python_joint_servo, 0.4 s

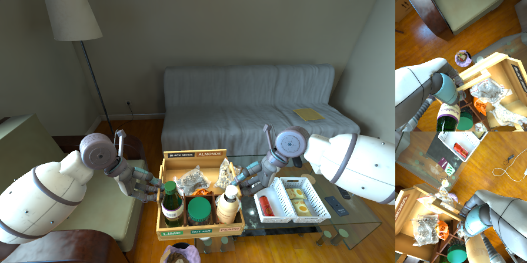R joints 79 51 -80 111 93 -71 132, 573 -65 1003, -21 86 -48, 9 -47 -88, 4, tips 21 52 151, 29 75 154, 5 78 154. L joints 25 49 -14 126 72 -94 145, 518 197 1007, 19 -86 -47, 11 -46 88, 6, tips 22 -49 152, 30 -74 153, 6 -76 153. Torso joints 546. Base. Head 8 36. Camera 146 12 1541, 80 11 -59, 14 -99 0
right.servo_j([1.383, 0.894, -1.391, 1.933, 1.620, -1.247, 2.310])
right.gripper.move(0.004)
right.move_thumb(0.021, 0.052, 0.151)
right.move_index(0.029, 0.075, 0.154)
right.move_middle(0.005, 0.078, 0.154)
left.servo_j([0.430, 0.848, -0.247, 2.204, 1.258, -1.644, 2.537])
left.gripper.move(0.006)
left.move_thumb(0.022, -0.049, 0.152)
left.move_index(0.030, -0.074, 0.153)
left.move_middle(0.006, -0.076, 0.153)
torso.move(0.546)
base.move(0.000, 0.000, 0.000)
head.move(0.141, 0.627)

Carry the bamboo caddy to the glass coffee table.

right.servo_j([1.384, 0.901, -1.387, 1.930, 1.634, -1.251, 2.307])
right.gripper.move(0.000)
right.move_thumb(0.028, 0.078, 0.139)
right.move_index(0.029, 0.056, 0.147)
right.move_middle(0.005, 0.065, 0.149)
left.servo_j([0.420, 0.855, -0.231, 2.206, 1.269, -1.639, 2.536])
left.gripper.move(0.000)
left.move_thumb(0.026, -0.074, 0.142)
left.move_index(0.029, -0.053, 0.144)
left.move_middle(0.007, -0.062, 0.147)
torso.move(0.547)
base.move(0.002, -0.002, 0.001)
